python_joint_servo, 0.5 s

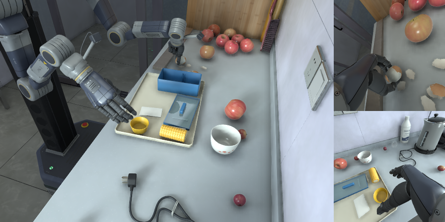R joints 10 6 7 124 10 -83 44, 469 -250 148, 39 48 -79, 72 -70 -7, 96, tips 15 -12 123, 21 106 124, 4 106 125, -13 107 122, -28 104 102. L joints -1 37 -7 65 -33 -111 100, 524 282 25, 0 0 -100, 22 -98 0, 35, tips 14 -23 124, 25 -76 125, 5 -70 124, -10 -40 62, -21 -40 56. Torso joints 563. Base. Camera 743 -772 624, -19 73 -66, 96 27 3
right.servo_j([0.181, 0.101, 0.123, 2.167, 0.178, -1.449, 0.766])
right.gripper.move(0.096)
right.move_thumb(0.015, -0.012, 0.123)
right.move_index(0.021, 0.106, 0.124)
right.move_middle(0.004, 0.106, 0.125)
right.move_ring(-0.013, 0.107, 0.122)
right.move_little(-0.028, 0.104, 0.102)
left.servo_j([-0.020, 0.646, -0.125, 1.132, -0.575, -1.944, 1.738])
left.gripper.move(0.035)
left.move_thumb(0.014, -0.023, 0.124)
left.move_index(0.025, -0.076, 0.125)
left.move_middle(0.005, -0.070, 0.124)
left.move_ring(-0.010, -0.040, 0.062)
left.move_little(-0.021, -0.040, 0.056)
torso.move(0.563)
base.move(0.000, 0.000, 0.000)

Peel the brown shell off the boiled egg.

right.servo_j([0.181, 0.100, 0.123, 2.171, 0.179, -1.451, 0.766])
left.servo_j([-0.021, 0.637, -0.123, 1.122, -0.573, -1.927, 1.748])
left.gripper.move(0.055)
left.move_thumb(0.015, -0.012, 0.125)
left.move_index(0.024, -0.082, 0.125)
left.move_middle(0.006, -0.082, 0.125)
left.move_ring(-0.010, -0.040, 0.064)
left.move_little(-0.021, -0.040, 0.058)
